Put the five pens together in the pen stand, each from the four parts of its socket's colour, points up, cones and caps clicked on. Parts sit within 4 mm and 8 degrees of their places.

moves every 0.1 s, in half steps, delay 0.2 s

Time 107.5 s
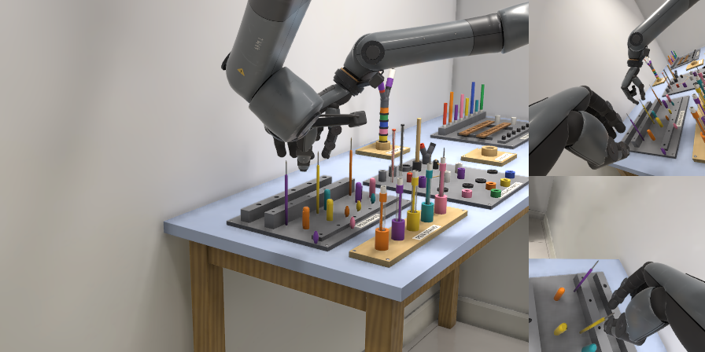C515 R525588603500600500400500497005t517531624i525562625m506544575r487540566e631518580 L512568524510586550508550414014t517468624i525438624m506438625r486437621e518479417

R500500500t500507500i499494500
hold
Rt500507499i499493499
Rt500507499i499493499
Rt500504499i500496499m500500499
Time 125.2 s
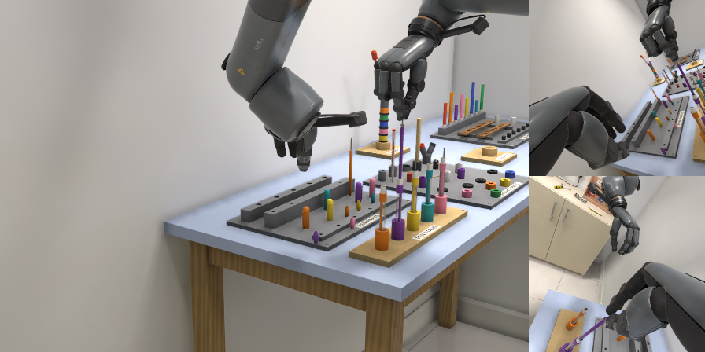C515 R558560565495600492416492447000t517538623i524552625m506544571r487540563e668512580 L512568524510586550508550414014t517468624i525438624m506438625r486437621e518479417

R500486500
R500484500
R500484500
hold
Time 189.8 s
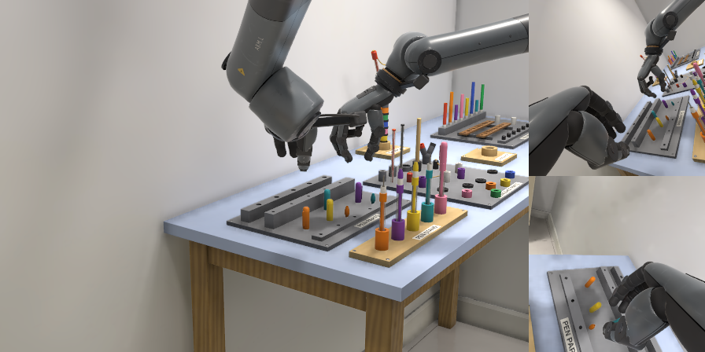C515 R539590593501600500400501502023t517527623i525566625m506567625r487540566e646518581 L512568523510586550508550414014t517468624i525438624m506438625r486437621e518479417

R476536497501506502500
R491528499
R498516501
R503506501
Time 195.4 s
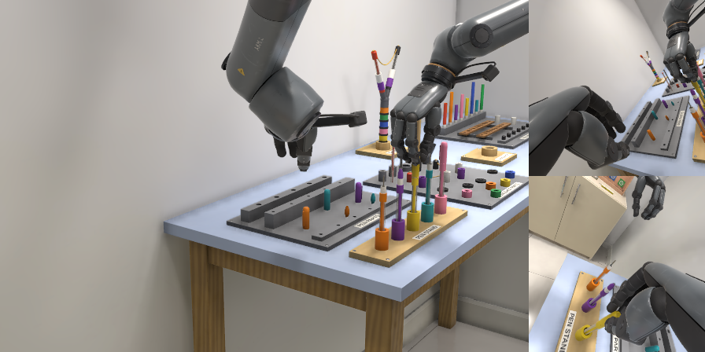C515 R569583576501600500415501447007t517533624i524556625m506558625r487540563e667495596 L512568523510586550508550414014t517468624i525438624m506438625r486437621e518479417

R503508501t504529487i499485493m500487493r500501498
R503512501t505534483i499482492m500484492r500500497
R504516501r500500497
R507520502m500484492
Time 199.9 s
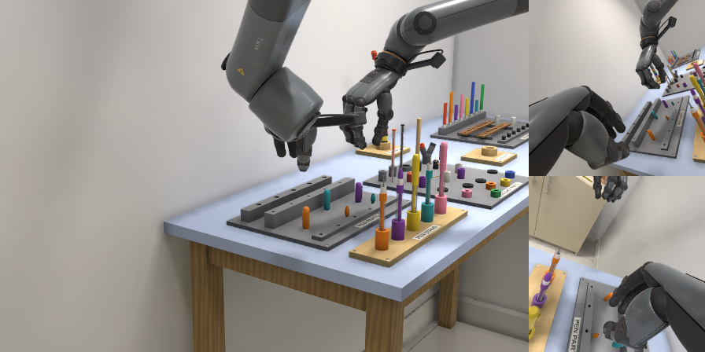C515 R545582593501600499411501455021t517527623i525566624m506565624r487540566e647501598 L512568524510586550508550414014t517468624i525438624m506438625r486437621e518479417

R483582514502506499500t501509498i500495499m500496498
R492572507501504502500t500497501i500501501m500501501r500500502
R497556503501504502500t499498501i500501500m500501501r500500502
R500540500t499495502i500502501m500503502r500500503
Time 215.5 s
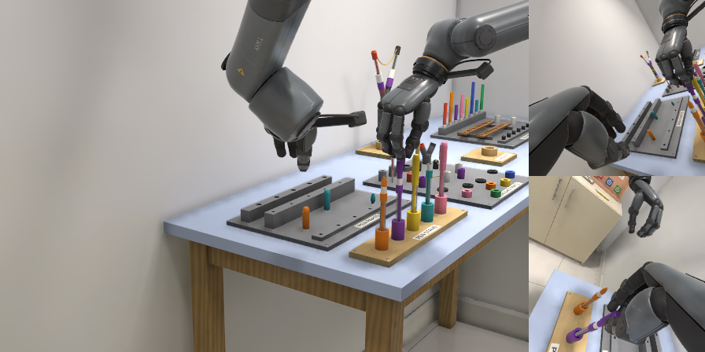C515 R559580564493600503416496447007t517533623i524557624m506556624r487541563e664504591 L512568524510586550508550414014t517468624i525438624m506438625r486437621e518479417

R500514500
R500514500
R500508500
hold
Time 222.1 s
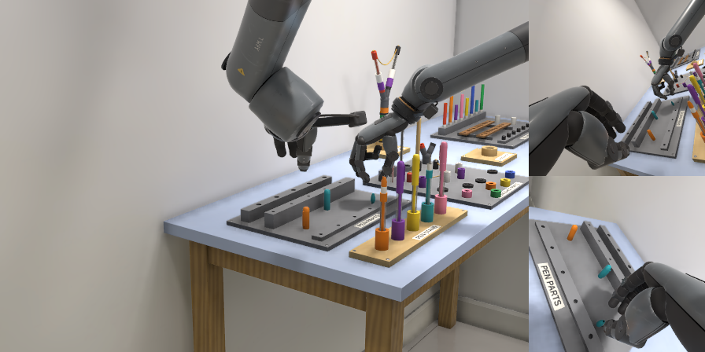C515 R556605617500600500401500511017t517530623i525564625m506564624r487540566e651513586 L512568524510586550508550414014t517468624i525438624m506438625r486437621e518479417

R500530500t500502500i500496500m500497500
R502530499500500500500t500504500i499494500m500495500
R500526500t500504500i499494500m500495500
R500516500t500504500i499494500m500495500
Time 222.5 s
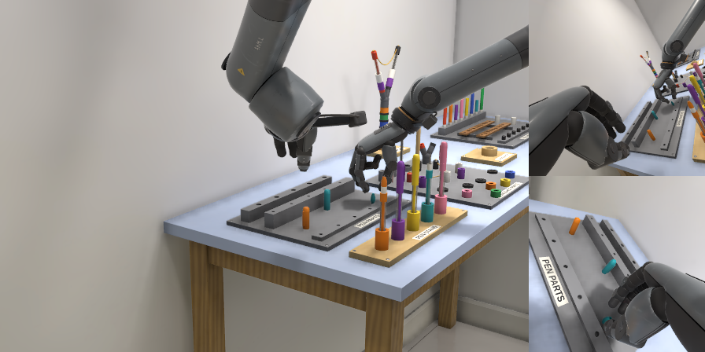C515 R556612617500600500401500512015t517531623i525562625m506563625r487540566e647515585 L512568524510586550508550414014t517468624i525438624m506438625r486437621e518479417

Rt500504500i499494500m500495500
Rt500504500i499494499m500495500
Rt500504500m500495500
Rt500501499m500499499
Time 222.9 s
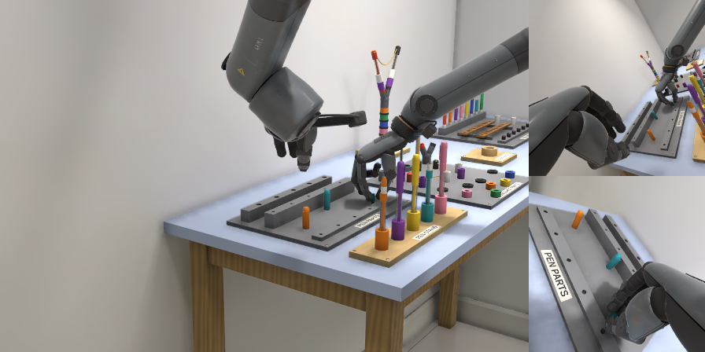C515 R556615617500600500401500511003t517536623i524555625m506556625r487540566e646515585 L512568524510586550508550414014t517468624i525438624m506438625r486437621e518479417

Rr500500499
Rr500500498
Rt500502500i500499500
hold
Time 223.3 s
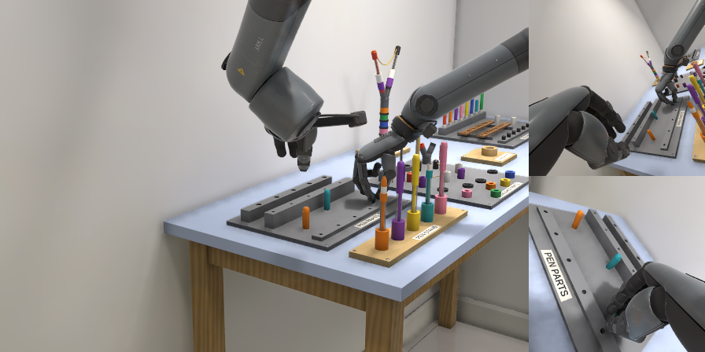C515 R556615617500600500401500511002t517536623i524553625m506555624r487540566e646515585 L512568523510586550508550414014t517468624i525438624m506438625r486437621e518479417

hold
R503482495500498500500
R507462489500494500500
R518450477500488500500t501502499
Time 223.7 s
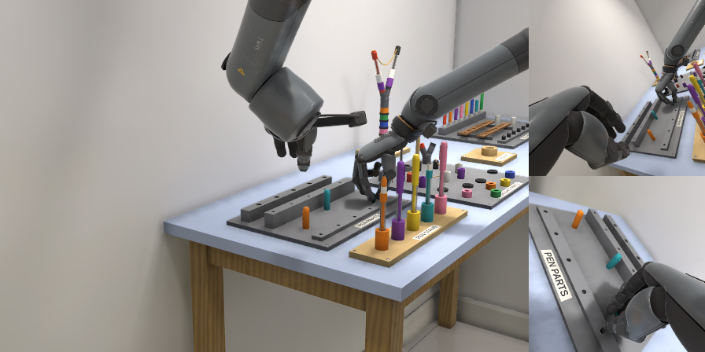C515 R556614617500600500401500511002t517536624i524553625m506555624r487540565e647515585 L512568523510586550508550414014t517468624i525438624m506438625r486437621e518479417

R528442464500480500500
R535436453500476500500
R540432447498474501500
R543432444498474501500
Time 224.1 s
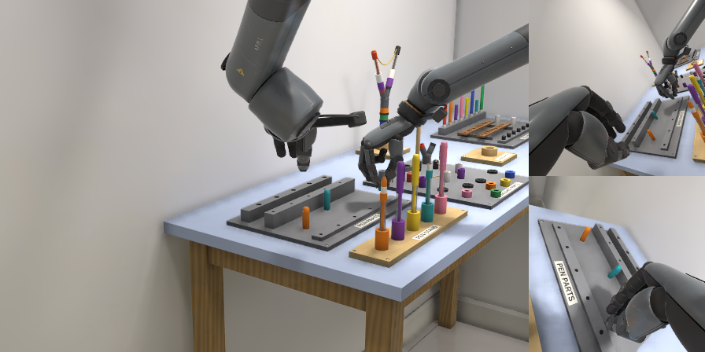C515 R560603611500600501400500500002t517536623i524553625m506555624r487540565e659508589 L512568524510586550508550414014t517468624i525438624m506438625r486437621e518479417

R543434442498474501500
R541436443500472500500
R540440447500474500500
R535450453497478499500
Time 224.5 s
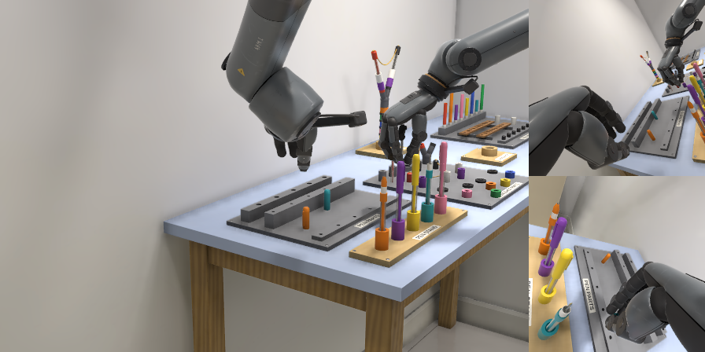C515 R569588599500600501402500481002t517536623i524553625m506555624r487540565e671495594 L512568524510586550508550414014t517468624i525438624m506438625r486437621e518479417

R530464461497482499500
R521480472500486500500
R515494481500490500500
R507500489
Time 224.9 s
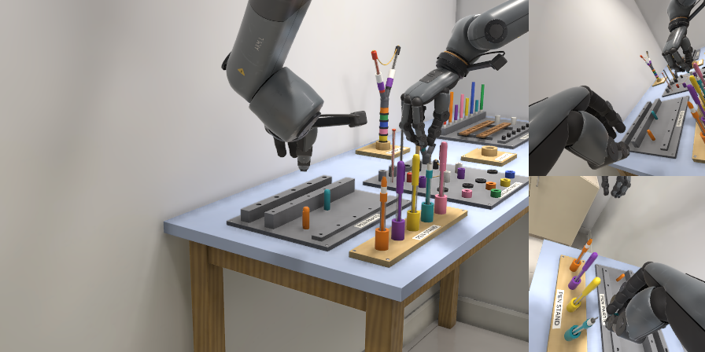C515 R577578589500600501406500466002t517536623i524553625m506555624r487540565e676485597 L512568523510586550508550414014t517468624i525438624m506438625r486437621e518479417

hold
R500500500
hold
R500502500498500501500
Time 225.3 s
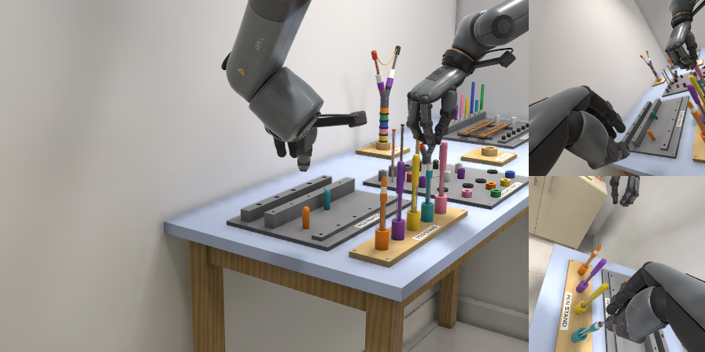C515 R578578587500600501407500463002t517536623i524553625m506555624r487540565e676484597 L512568524510586550508550414014t517468624i525438624m506438625r486437621e518479417

R502506499494498500500
R503512501490500501500
R501512502492500502500
R499512503
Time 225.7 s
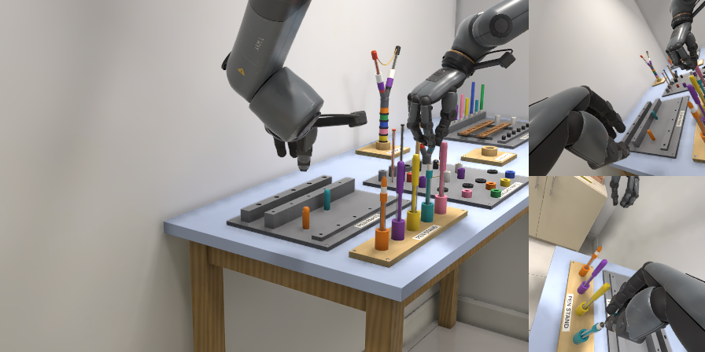C515 R578579587499600496407498462002t517536623i524553625m506555624r487540565e675483598 L512568523510586550508550414014t517468624i525438624m506438625r486437621e518479417

R500514500
R500514500
R500516500
R500518500
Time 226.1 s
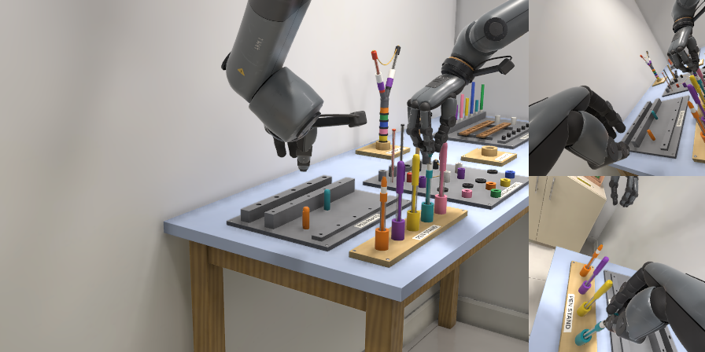C515 R578582587499600495407497462002t517536623i524553625m506555624r487540565e674485598 L512568523510586550508550414014t517468624i525438624m506438625r486437621e518479417

R500516500
R500510500
R502508499
R502508499
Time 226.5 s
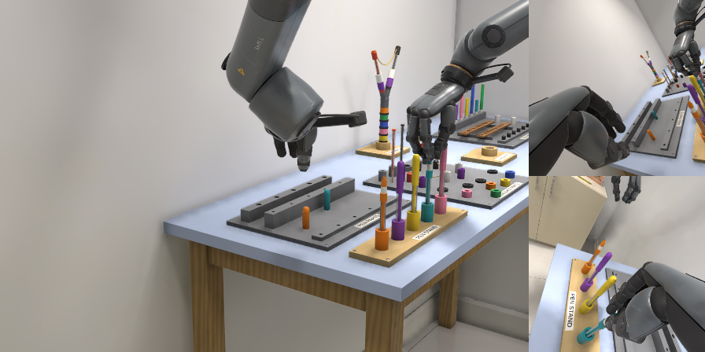C515 R578585588499600495408497462002t517536623i524553625m506555624r487540565e673487597 L512568524510586550508550414014t517468624i525438624m506438625r486437621e518479417

hold
hold
hold
R500502500t500505499i500496499m500499500r500501498
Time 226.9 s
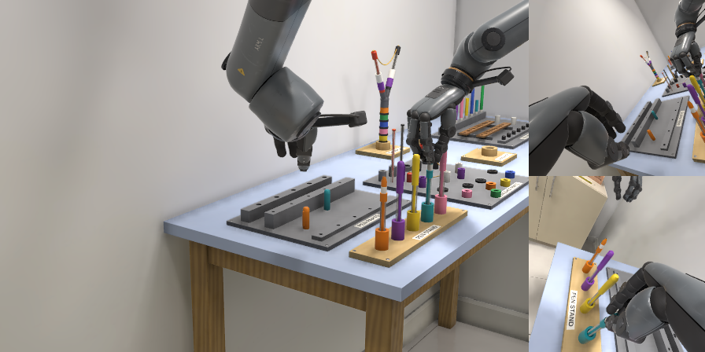C515 R578586587499600495407497462001t517536623i524553625m506555624r487540565e673488597 L512568523510586550508550414014t517468624i525438624m506438625r486437621e518479417

R500506500t500506499m500498500r500500497
R502510499t500506498i500496498r500500497
R504512501t500507498i500496498m500497499r500500497
R504518501t501508497i500495498m500496498r500500497
R504520501t501510497
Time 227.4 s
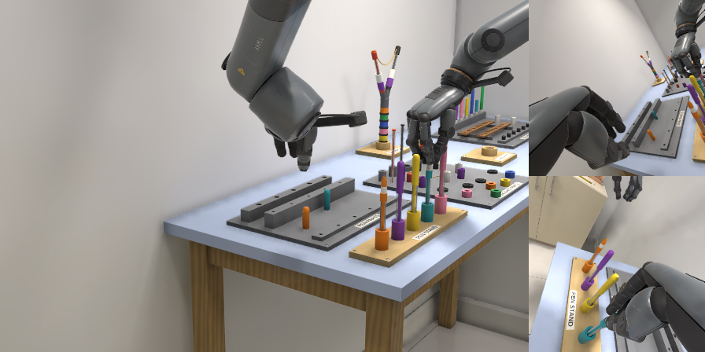C515 R578587587498600495407497462000t517537623i524552625m506555624r487540562e672488597 L512568523510586550508550414014t517468624i525438624m506438625r486437621e518479417

R505518503t501511496i500494498m500495498r500501498
Rt501512496r500501498
Rt501513496m500494498
Rt501512496r500501499
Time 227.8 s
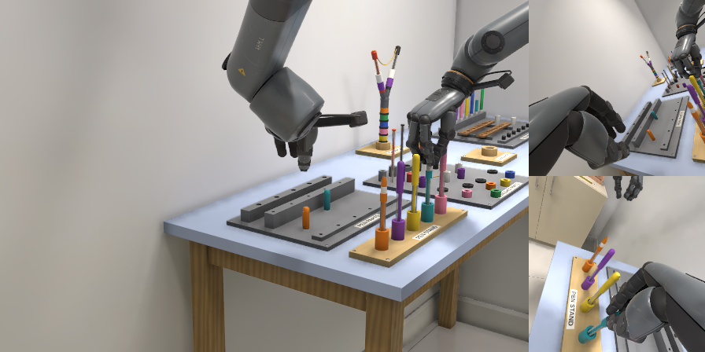C515 R578588588498600495408496462000t517538622i524550624m506555624r487541558e672489597 L513568523510586550508550414014t517468624i525438624m506438625r486437621e518479417

Rr500501499
hold
R504512499t501510497m500495498r500501499
R501504497t501509497i500497498
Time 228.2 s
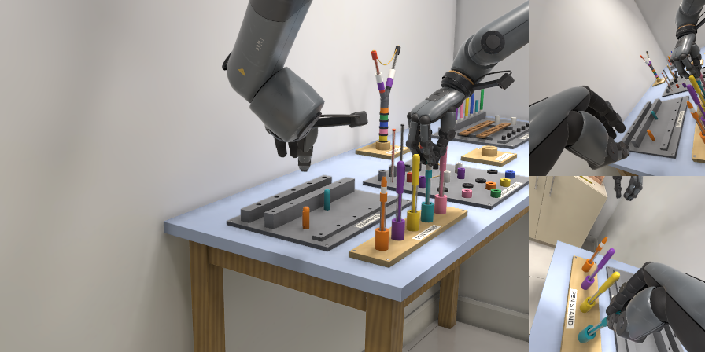C515 R578588588497600496408496462000t517539622i524550624m506555624r486542557e672489597 L513568523510586550508550414014t517468624i525438624m506438625r486437621e518479417

R500496500
R500488500i500497499
R499486498t501508497
Rt500504499i500497499m500496499
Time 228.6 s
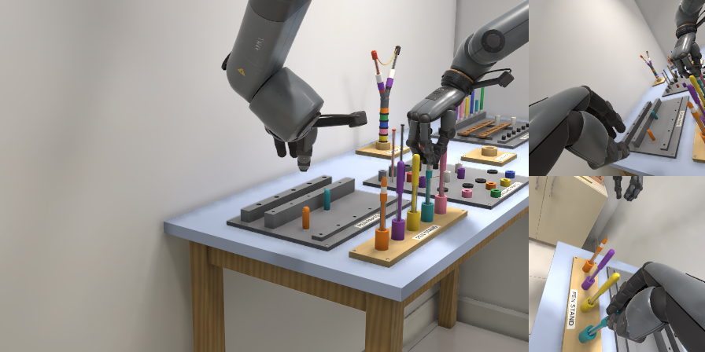C515 R578586588499600495407497462000t517539622i524552624m506555624r486543556e673488597 L512568524510586550508550414014t517468624i525438624m506438625r486437621e518479417

hold
R500500500
Rm500497499
R500508500t500502500i500499500m500499500
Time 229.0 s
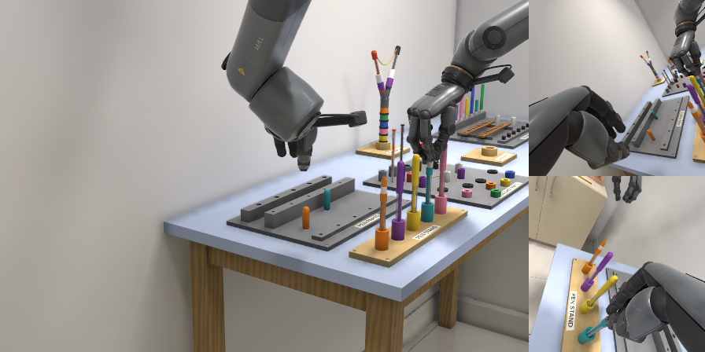C515 R578585587499600495407497462000t517538623i524552624m506555624r486543556e673487597 L512568523510586550508550414014t517468624i525438624m506438625r486437621e518479417

R500514500t500500499i500501500m500501500
R500512500t500499500i500501500m500501500
R500506500t500498500i500502500m500502500
Rt500498500i500503500m500503500
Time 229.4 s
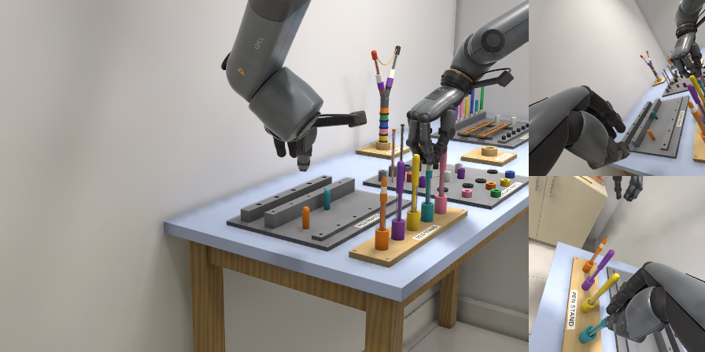C515 R578587587498600495407497462001t517537623i524553624m506556624r486543556e672488597 L512568523510586550508550414014t517468624i525438624m506438625r486437621e518479417

R500500500t500495500i501506500m500506500r500500501
Rt500494500i501512500m500509500r500499505
Ri501513500m500509501
Ri501507500m500504500r500499505
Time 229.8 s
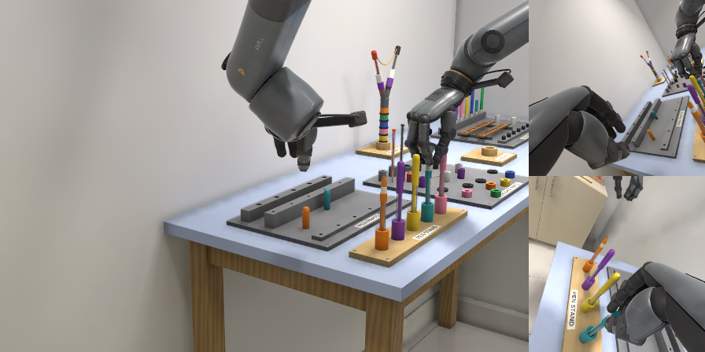C515 R578588587499600495407497462011t517533623i525559624m506561624r486543558e672489597 L512568524510586550508550414014t517468624i525438624m506438625r486437621e518479417

Ri500501500m500499500r500499505
R500500500t500499501m500498500
R500498500i500498500r500499504
R500484500
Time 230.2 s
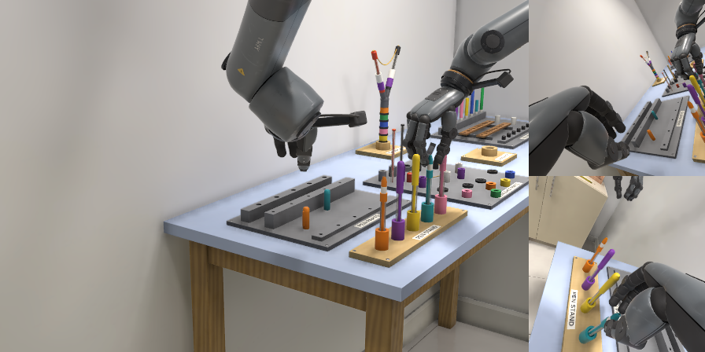C515 R578588587499600495407497462019t517530623i525565624m506564624r487541564e672489597 L512568523510586550508550414014t517468624i525438624m506438625r486437621e518479417

R500466500
R491458499499502498500
R480462496499504498500t500498500i500502500m500502500
R456478495502506499500
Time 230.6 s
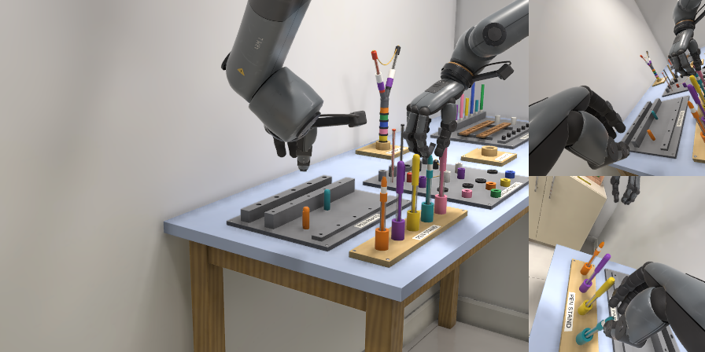C515 R577582587499600495407497463018t517529624i525564624m506564625r487541567e673485598 L512568524510586550508550414014t517468624i525438624m506438625r486437621e518479417

R434496491502508499500m500502500
R417514491502510499500
R408526489502510499500
R408532489502512499500
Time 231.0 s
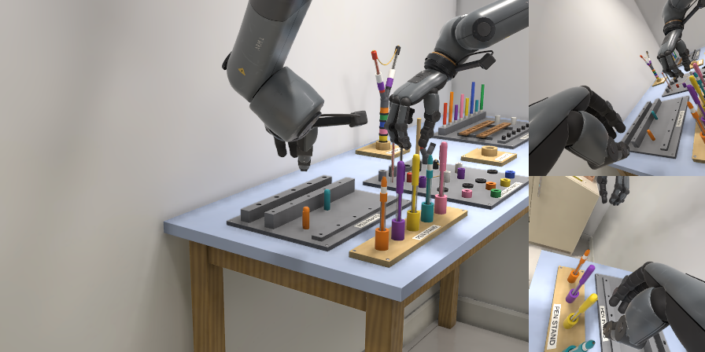C515 R564580586500600496405498468022t517527624i525566624m506566625r487541567e667495596 L512568524510586550508550414014t517468624i525438624m506438625r486437621e518479417

R408536487502512499500
R410538489503510501500
R410540489503510501500
R413540490504512501500
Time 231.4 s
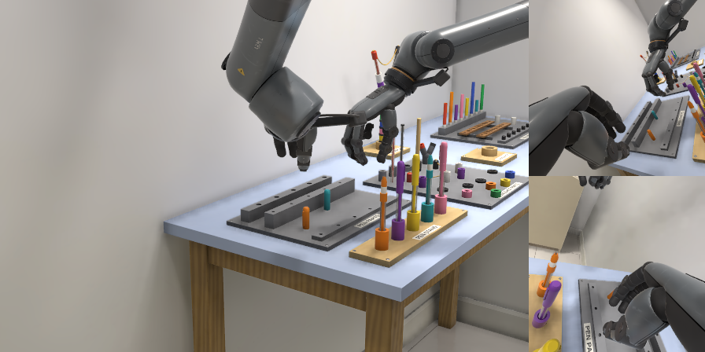C515 R544588584500600497403499476023t517527624i525566624m506566625r487541567e650509590 L512568523510586550508550414014t517468624i525438624m506438625r486437621e518479417

R415540489504512499500
R426534490502510499500
R439528492503508501500
R455522496
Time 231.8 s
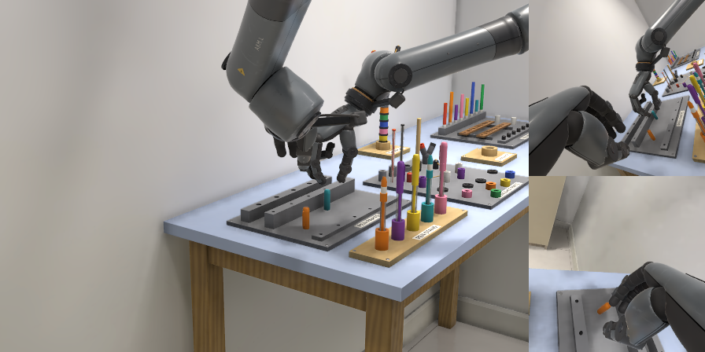C515 R526596581501600498401501484023t517527624i525566624m506566625r487541567e632517582 L512568523510586550508550414014t517468624i525438624m506438625r486437621e518479417

R470514497503504501500
R485508499
hold
hold
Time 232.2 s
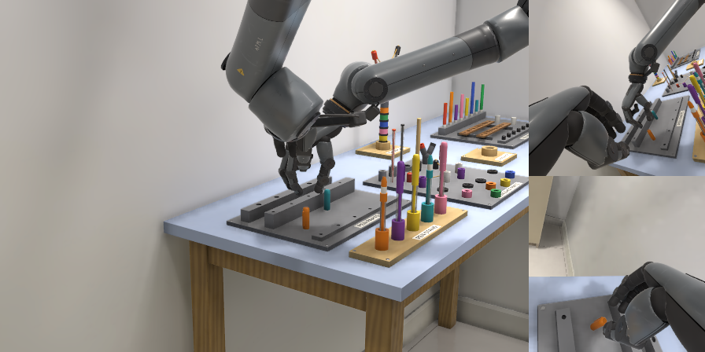C515 R518600580501600500401501487023t517527624i525566624m506566625r487541567e624518578 L512568523510586550508550414014t517468624i525438624m506438625r486437621e518479417

R500500500
hold
R500510500
R500524500
R502532499
